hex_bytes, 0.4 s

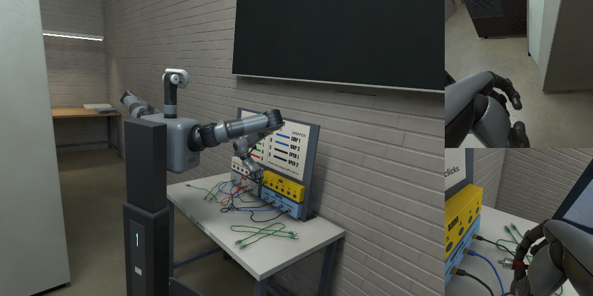R 233 595 1462, 25 96 15, 42 3 -91, 0, tips 16 34 107, 25 55 109, 6 45 64, -14 43 56. L -410 583 1831, -24 87 44, 57 -24 79, 8, tips 17 -29 107, 25 -64 108, 6 -43 74, -13 -40 67. Base. Camera 807, 2 27 96, 100 -6 0

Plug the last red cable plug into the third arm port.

99190FA6F7C18138BEFFB800800800800800800800800800800800800800800800800800800EA5800800800800800800800800800800800800800800800
